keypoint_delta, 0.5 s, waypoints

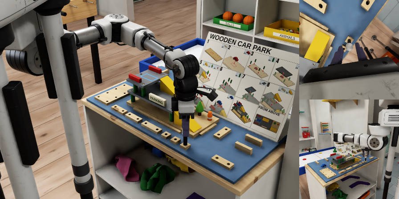R 89 670 991, 0 100 0, -3 0 -100, 38. Base. Camera 757, -2 49 87, 100 4 0

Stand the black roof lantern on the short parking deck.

R500513500500500496500500505 B501500500
